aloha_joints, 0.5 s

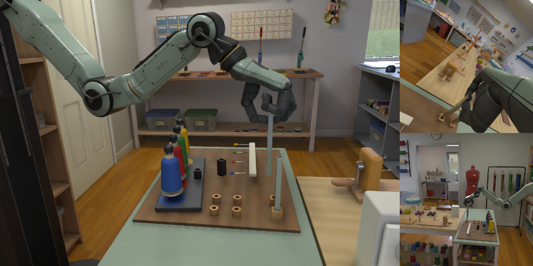R joints 6 38 86 7 -82 -8, 806 -38 1083, 10 0 -100, 99 6 10, 0, tips 22 41 128, 25 67 131, 8 54 76, -14 50 68. Torso joints 722. Camera 846 -699 1282, -30 90 -31, 95 30 -4
[0.111, 0.668, 1.495, 0.115, -1.429, -0.143, 0.00, 0.022, 0.041, 0.128, 0.025, 0.067, 0.131, 0.008, 0.054, 0.076, -0.014, 0.050, 0.068, 0.722]

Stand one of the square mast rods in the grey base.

[0.070, 0.453, 1.915, 0.133, -1.642, -0.134, 0.00, 0.023, 0.047, 0.126, 0.026, 0.062, 0.128, 0.008, 0.053, 0.076, -0.014, 0.051, 0.068, 0.722]
